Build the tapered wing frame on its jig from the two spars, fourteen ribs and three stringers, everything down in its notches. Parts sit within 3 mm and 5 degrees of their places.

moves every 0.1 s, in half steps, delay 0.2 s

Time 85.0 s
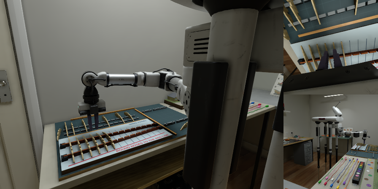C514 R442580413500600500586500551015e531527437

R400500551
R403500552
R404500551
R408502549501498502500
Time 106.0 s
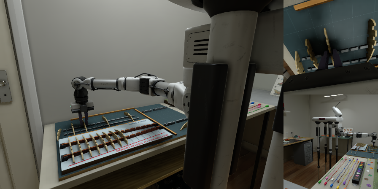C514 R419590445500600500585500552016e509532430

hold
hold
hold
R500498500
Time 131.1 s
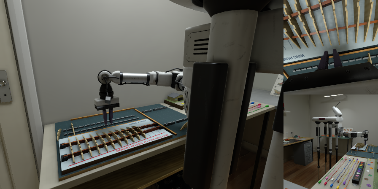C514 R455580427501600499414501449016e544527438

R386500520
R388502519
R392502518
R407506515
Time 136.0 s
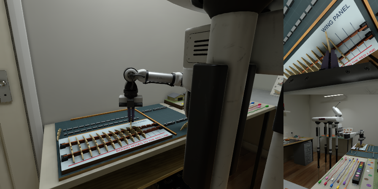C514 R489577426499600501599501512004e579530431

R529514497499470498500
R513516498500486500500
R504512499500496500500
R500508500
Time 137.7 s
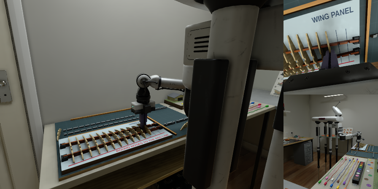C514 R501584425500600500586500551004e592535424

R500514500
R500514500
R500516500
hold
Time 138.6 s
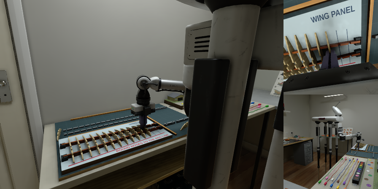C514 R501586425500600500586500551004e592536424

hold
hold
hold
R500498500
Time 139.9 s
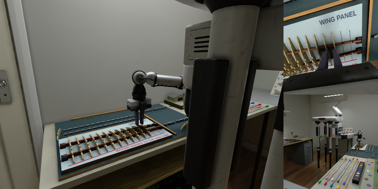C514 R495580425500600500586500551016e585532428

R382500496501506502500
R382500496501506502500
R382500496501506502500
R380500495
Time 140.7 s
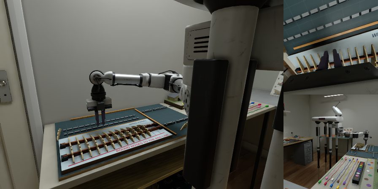C514 R446580423500600500590500544016e535529437

R381500497501506502500
R384500497e391502454
R388502497501504502500
R403508499
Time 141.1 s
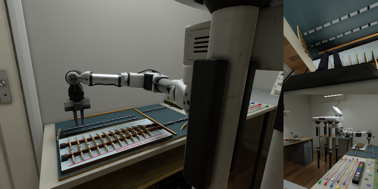C514 R420580422500600500592500540016e510528431

R426510501501504502500
R455512501
R478512503
hold
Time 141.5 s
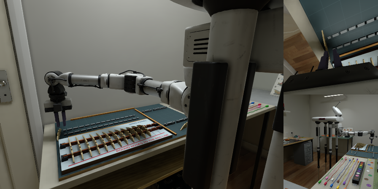C514 R400581421501600499593500538016e490528420

hold
hold
R500508500
R500516500
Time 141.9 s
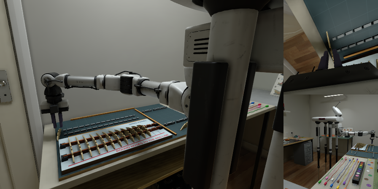C514 R397583421500600500593500537016e487529418

R500526500
R498530501
R500528500
R500520500
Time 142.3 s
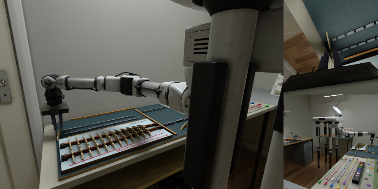C514 R397586421500600500593500537016e488530418

R500510500
R500502500498500501484
hold
hold
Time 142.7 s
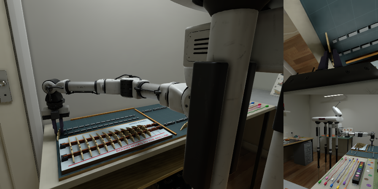C514 R397590421500600500593500537016e488532418

hold
hold
hold
R500498500
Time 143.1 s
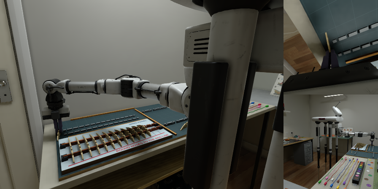C514 R397590421499600499593501537004e488532418

R500490500
R500480500
R506466501
R514456500
R535454503
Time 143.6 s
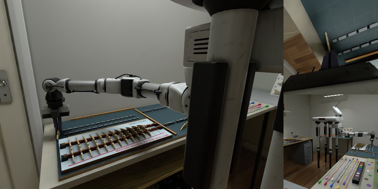C514 R397588421499600499593501537004e488531418

R561458505500498500500
R588472507500496500500
R608486508499494498500
R618496509499494498500
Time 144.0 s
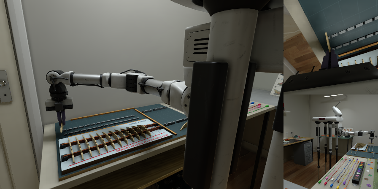C514 R404579422499600500593501538004e495527424

R620500508499496498500e611512542
R621502506499496498500
R623502508499494498500
R623502508499494498500
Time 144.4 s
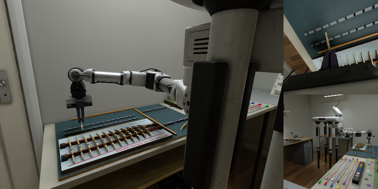C514 R428577424499600500591501541004e519527434

R623500508499496498500
R623500508499496498500
R623500508499494498500e620512490
R621502509499494498500e619514481
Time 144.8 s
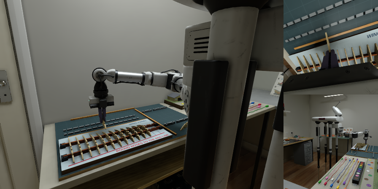C514 R454577425499600500590501544004e544529438

R621502509499496498500e623514472
R623500508499496498500
R620500508499494498500e620492453
R605500507
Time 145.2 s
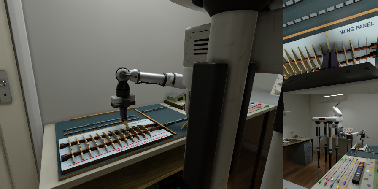C514 R480577427499600500588501548004e570531434

R588502507499496498500e588478452
R561510505e560484463
R535514503500498500500
R516516502
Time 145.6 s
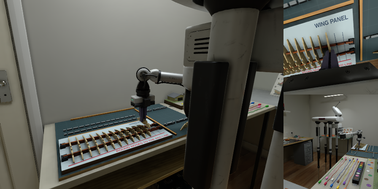C514 R503577428500600500586500551004e593529423

R504514499
hold
R500502500
hold
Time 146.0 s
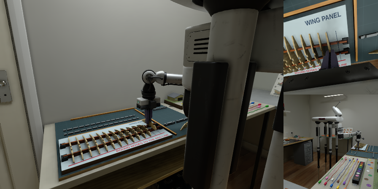C514 R508580429500600500586501552004e598530420

hold
R500502500
R500506500
R500510500499500498500
R500512500
R500512500
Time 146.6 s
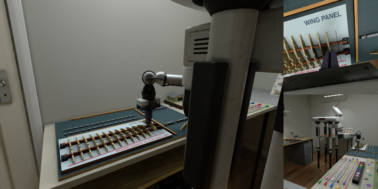C514 R508581429500600500586500551004e598530420

R499510498
R499510498
R500512500
R500514500
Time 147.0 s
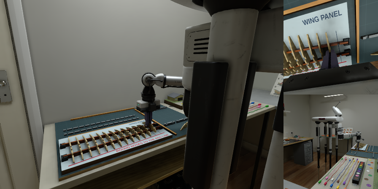C514 R508583429500600499586500551004e598531420

R500514500
R500514500
R500514500
R500516500
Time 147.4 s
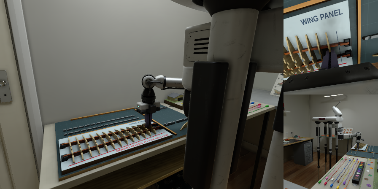C514 R508586429500600499586500551004e598532420

hold
hold
hold
R500510500
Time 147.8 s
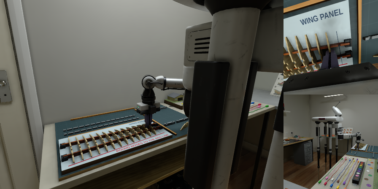C514 R508586429500600500586500551004e598532420

R500506500500500500512
R500504500
hold
hold
hold
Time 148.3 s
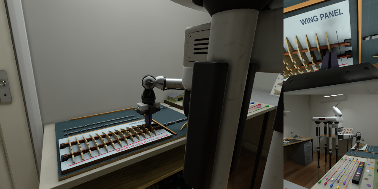C514 R508586429500600500586500551006e598532420

hold
R500498500
R500492500
R500482500
R506474501500504500500
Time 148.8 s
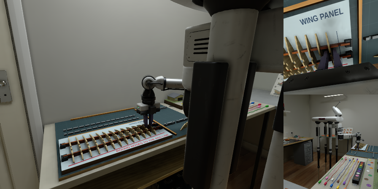C514 R508586429500600500586500551016e598532420

R512470504500508500500
R531478511500522500500
R553490515500538500500
R580498524500558500500e565504443
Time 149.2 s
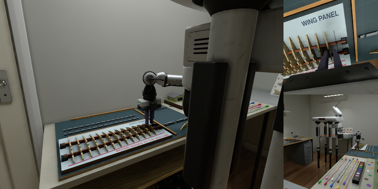C514 R510581429500600500588500547016e599530419

R602500531500574500500e573508426
R614500535500582500500e574506416
R616500534500584500500
R616502534500582500500
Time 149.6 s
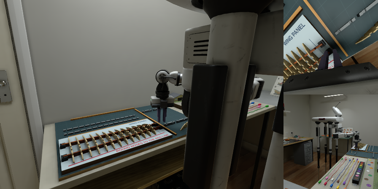C514 R528580435500600500600500503016e612530407

R610502533500578500500
R594506527499566498500
R572510522499552498500
R545512514500532500500
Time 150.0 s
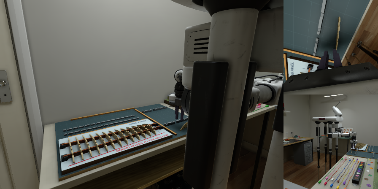C514 R552580442499600500584501446016e624530389

R522510507502516499500
R507506503502506499500
hold
hold
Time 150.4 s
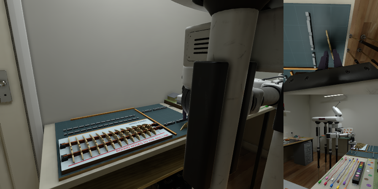C514 R561583445500600500571500429016e627531383

hold
R500506500
R500514500
R500522500
R500526500
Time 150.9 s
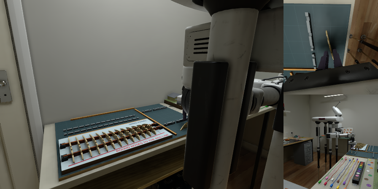C514 R561584445500600500571500429016e627531383

R500524500
R500518500
hold
R500502500500500500484
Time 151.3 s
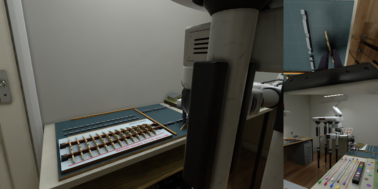C514 R561589445500600500571500429016e627533383

hold
hold
hold
hold
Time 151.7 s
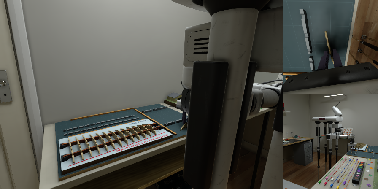C514 R561589445500600500571500429009e627534383

hold
R500498500
R497490499500504500500e498502504
R492480498500510500500
R477466494500526500500
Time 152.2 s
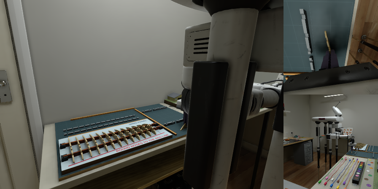C514 R561589445500600500571500429003e627534383

R462454489500544500500
R444454487500562500500
R431460483500576500500
R425474480500584500500
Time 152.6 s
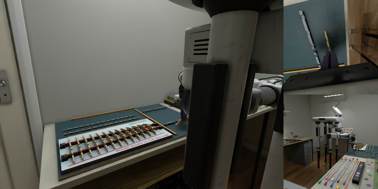C514 R554581443500600501551500414003e626531386

R422486479500588500500
R423496481498590501500
R423500481498590501500e456490557
R422500479500588500500e454488557
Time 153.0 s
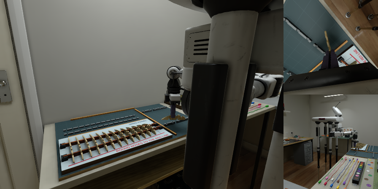C514 R538576439501600500491500400003e620525397

R423500481501586502500e453486552
R431500483501578502500e456488546
R442502485500566500500
R462508489500546500500
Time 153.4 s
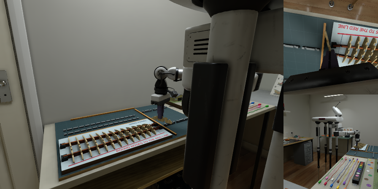C514 R522576435500600500434500425003e610522409

R478514495500528500500
R492516498
R497512499
R500506500
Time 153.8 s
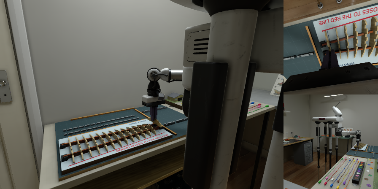C514 R514578433501600499414500448003e603521415

R500502500
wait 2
R500502500
R500506500498502501500
R499510498
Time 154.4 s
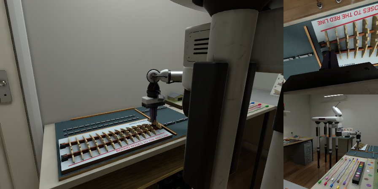C514 R514579433500600500415500448003e603522415

R500512500
R500512500
R500510500
R500510500
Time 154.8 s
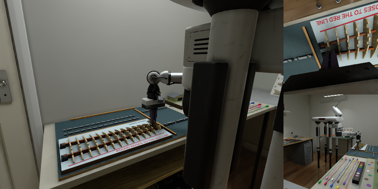C514 R514582433500600499414499449003e603523415

R500514500
R500516500
R500514500
R500514500
